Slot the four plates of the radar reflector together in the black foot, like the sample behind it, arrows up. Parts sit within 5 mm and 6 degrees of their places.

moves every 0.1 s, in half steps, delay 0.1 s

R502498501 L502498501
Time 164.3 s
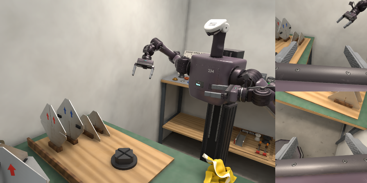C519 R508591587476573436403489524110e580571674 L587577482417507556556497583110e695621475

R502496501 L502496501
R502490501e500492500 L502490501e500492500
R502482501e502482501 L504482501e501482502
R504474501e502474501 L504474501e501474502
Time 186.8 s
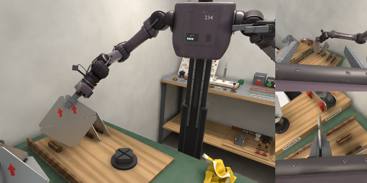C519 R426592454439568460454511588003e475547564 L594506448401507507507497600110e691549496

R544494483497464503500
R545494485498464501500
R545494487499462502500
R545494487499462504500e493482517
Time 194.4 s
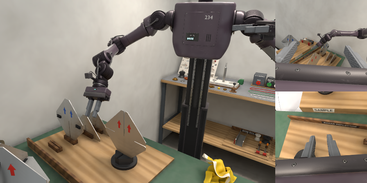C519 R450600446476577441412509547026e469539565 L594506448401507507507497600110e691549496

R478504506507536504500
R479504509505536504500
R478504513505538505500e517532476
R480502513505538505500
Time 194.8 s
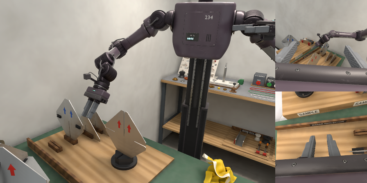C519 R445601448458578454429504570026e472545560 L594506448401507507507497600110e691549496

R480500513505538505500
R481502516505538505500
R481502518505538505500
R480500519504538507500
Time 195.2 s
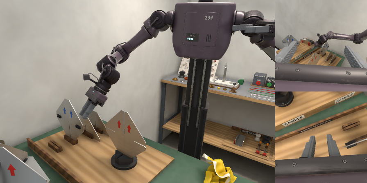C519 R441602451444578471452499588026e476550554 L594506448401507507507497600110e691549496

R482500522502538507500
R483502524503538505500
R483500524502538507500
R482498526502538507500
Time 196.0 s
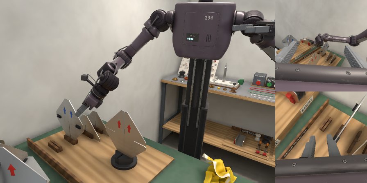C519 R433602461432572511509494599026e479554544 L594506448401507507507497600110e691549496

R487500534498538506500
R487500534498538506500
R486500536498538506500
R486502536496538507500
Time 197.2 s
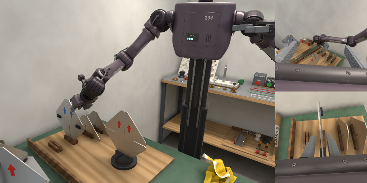C519 R426604477444568547564500577026e481555537 L594506448401507507507497600110e691549496

R488516513
R472532526
R467538530
R470536527
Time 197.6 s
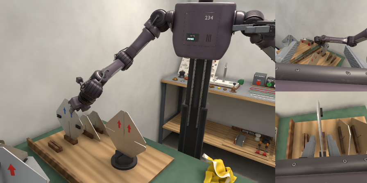C519 R421610481444568547564500577026e481555539 L594506448401507507507497600110e691549496

R475528522
R483518516
hold
hold
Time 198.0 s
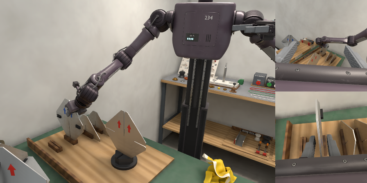C519 R417615484444568547564500577026e480554540 L594506448401507507507497600110e691549496

R501498502500500500474
hold
hold
hold
hold
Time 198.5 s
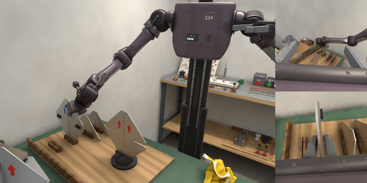C519 R417615484444568547564500577004e480554540 L594506448401507507507497600110e691549496

hold
R501496502
R501482502
R502466501
R504458501
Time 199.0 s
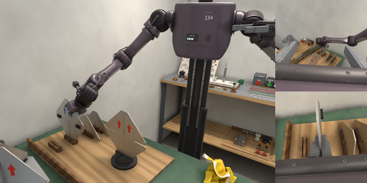C519 R417613484444568547564500577003e480554541 L594506448401507507507497600110e691549496

R503458503
R501466502
R501476502
R502488501
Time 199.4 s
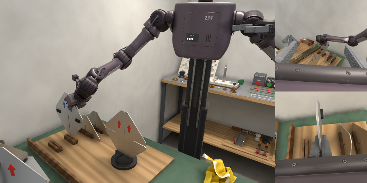C519 R417606484444568547564500577003e480554542 L594506448401507507507497600110e691549496

hold
hold
hold
R492498498494492507500
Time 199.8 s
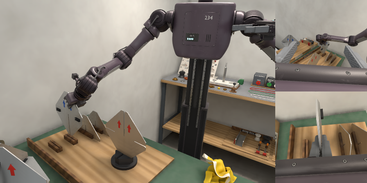C519 R417605484444568547564500577003e479554542 L594506448401507507507497600110e691549496

R483498493488484513500
R480498490485480519500
R481496487482478522500
R488492484483478524500
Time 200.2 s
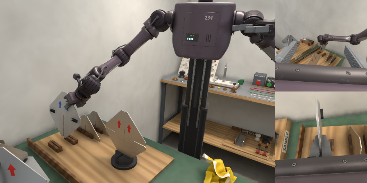C519 R413605481429564530551517584003e475550550 L594506448401507507507497600110e691549496

R496484482487476525500
R508476479489474526500
R517468476491472525500
R530460475496470522500
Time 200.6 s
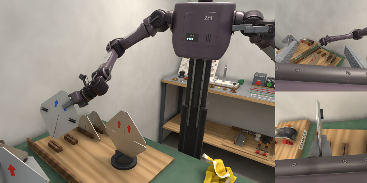C519 R414601476414551509529533590003e466537555 L594506448401507507507497600110e691549496

R540452476501470519500
R549450478506470516500
R554448477508470515500
R562442478511470511500
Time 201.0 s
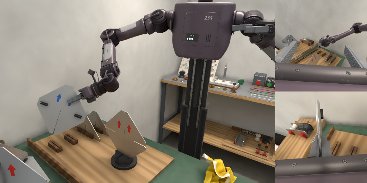C519 R423591470409540489502532595003e460522553 L594506448401507507507497600110e691549496

R571434476514468510500
R582432475515466506500
R584430473515466504500
R588432474518466503500
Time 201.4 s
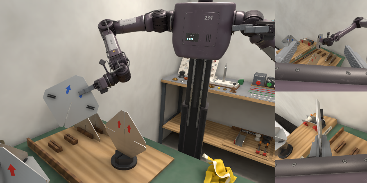C519 R440577464413539470477521595003e457511554 L594506448401507507507497600110e691549496

R590430475518468501500e504510524
R585436477517470498500e508526523
R574444479516474496500e508540515
R570446480514474495500e513548506
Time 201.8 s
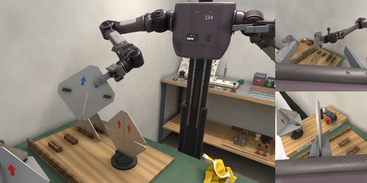C519 R459564459422547458456509589003e459517559 L594506448401507507507497600110e691549496

R574442479514472495500e520560495
R582436479516470494500e524576480
R586440482519470491500e532586467
R585448484517470490500e537582456
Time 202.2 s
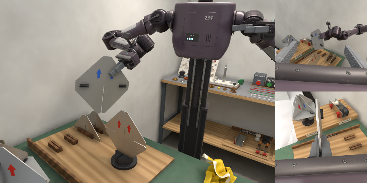C519 R477552455437558449438501579003e465534556 L594506448401507507507497600110e691549496

R576460486513472491500e535566454
R561472490510476492500e532552457
R541488495507482496500e526534474
R523502498505488497500e515522490
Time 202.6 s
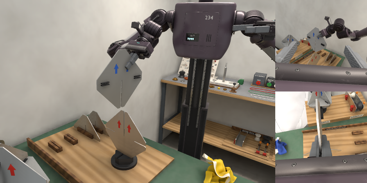C519 R490546452451567445425499566003e472546547 L594506448401507507507497600110e691549496

hold
R501500502498498499500
hold
hold
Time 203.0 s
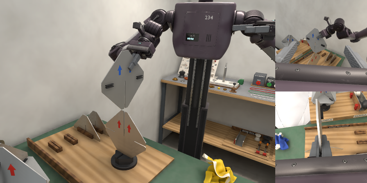C519 R491547451453568444423500564003e473547547 L594506448401507507507497600110e691549496

R499508504498500501500
R499522504
R499544504
R499566504
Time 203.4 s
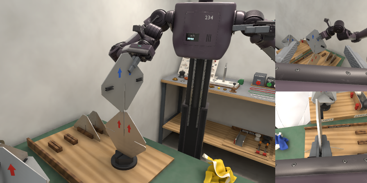C519 R491553451453567443423500564003e473547551 L594506448401507507507497600110e691549496

R501584504
R501592502
R501582502
R503568505
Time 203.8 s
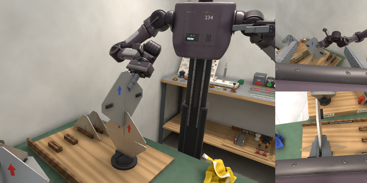C519 R491572451453567443423500564003e473546557 L594506448401507507507497600110e691549496

R501554504
R501546502e512514501
R503548503
R501554504
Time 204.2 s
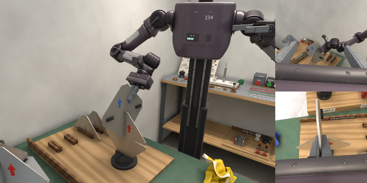C519 R491585451453567443423500564003e474547557 L594506448401507507507497600110e691549496

R499566502
R501578502e526528511
R501570504e526528509
R501556504e517518505
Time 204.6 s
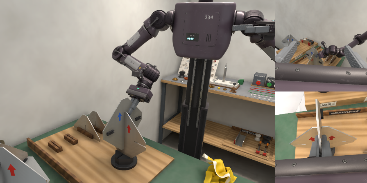C519 R491601451453567443423500564003e478552559 L594506448401507507507497600110e691549496

R501546502e512512501
R501538502e510510501
R501530504e508508500
R501524504e506508500
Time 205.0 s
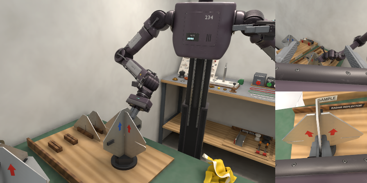C519 R491610451453567443423500564003e480554559 L594506448401507507507497600110e691549496

R501512502e504504499
R501502502e500502500
Re499500502
hold
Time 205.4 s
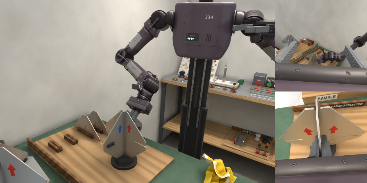C519 R491611451453567443423500564003e481554558 L594506448401507507507497600110e691549496

R499504502501500498513
hold
hold
hold
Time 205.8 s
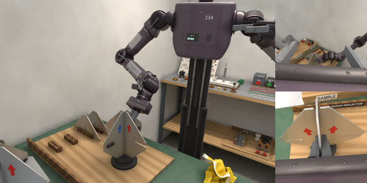C519 R491611451453567443423500564005e481554559 L594506448401507507507497600110e691549496

hold
hold
R503494505
R512480518
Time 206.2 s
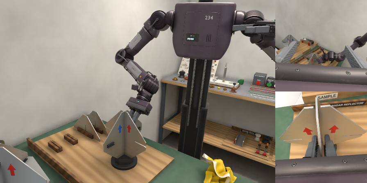C519 R491612451453568443423500564016e481554559 L594506448401507507507497600110e691549496

R521468529
R525464532
R523464531500500500510
R521468529499502498500
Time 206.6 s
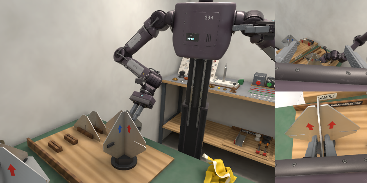C519 R496604458453568443423501564016e478552558 L594506448401507507507497600110e691549496

R520474526499504496500
R512482524497510487500
R506492522496516478500
R502498523495518472500
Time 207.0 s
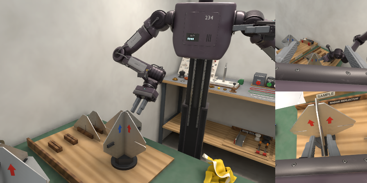C519 R499601462456571445428509569026e477551560 L594506448401507507507497600110e691549496

R502500521494518469500
R500502523494518469500
R501502521494518469500
R498502522493518471500
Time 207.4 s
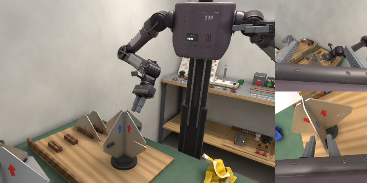C519 R500601467466578447443528577026e488552579 L594506448401507507507497600110e691549496

R496504524495518474500
R494504523496516476500
R494504521497514481500
R495502519498510485500
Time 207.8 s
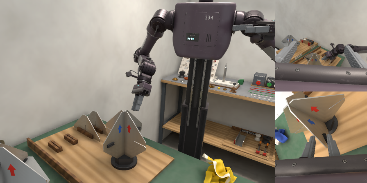C519 R499602471474581448460540582026e513559591 L594506448401507507507497600110e691549496

R496500515498506491500
hold
hold
hold
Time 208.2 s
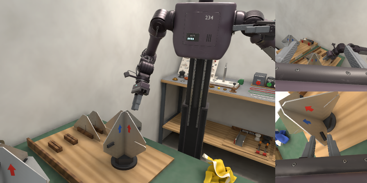C519 R498602473476582448464542583026e519559592 L594506448401507507507497600110e691549496

hold
B500500499
B500496492
B499488478
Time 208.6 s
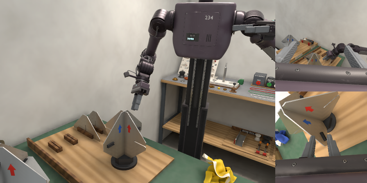C519 R498602474475582448464542583026e519559593 L593506448401507508508497600110e690549495

R497500503499500498500 B498479462
B497472448
B496467439
R494500507500500500500 B495465433
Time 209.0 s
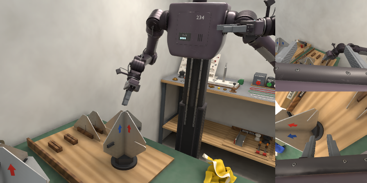C519 R478602494469582452477543588026e520560608 L569506454403507523523497597110e673549487

B495464431
B495465433
B496468440
B497474450
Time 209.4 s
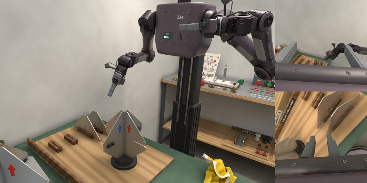C519 R458602527460582459495542590026e521559630 L538505470410507542542497591110e647549480

B498481462
B498489478
B499496492
hold
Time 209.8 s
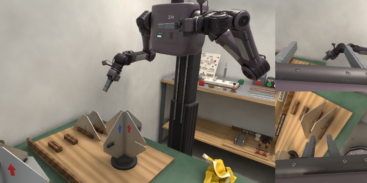C519 R452602541457582463503543590026e523560638 L528505477413507549549497587110e637549479

hold
hold
hold
hold
